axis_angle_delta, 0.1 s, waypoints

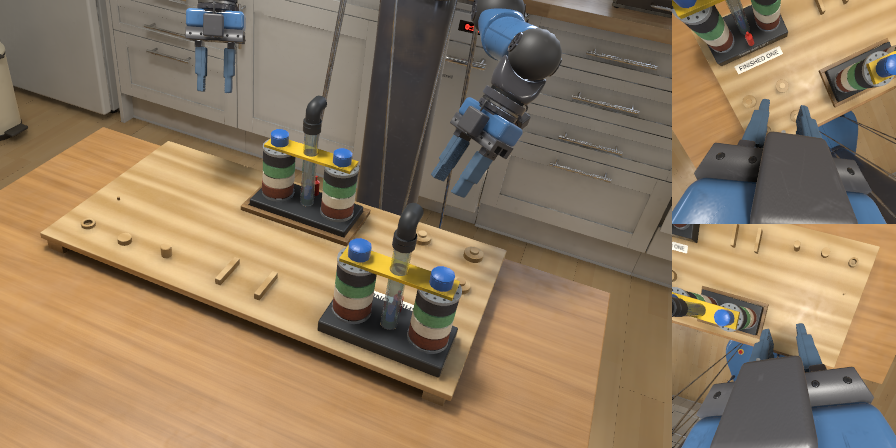R 424 -189 238, 39 19 -90, 43 -91 -1, 35. L 429 247 194, 41 -29 -86, -58 -82 0, 41. Base. Camera 1306 383 741, -75 -27 -60, -40 91 8

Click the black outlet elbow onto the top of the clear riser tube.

right position: 0.4 -6.2 -4.3; rotation: 0.16 -0.36 0.92 10.2
left position: 0.1 -0.1 0.0; rotation: 0.86 0.47 0.17 0.1
base: 0.0 0.0 0.0
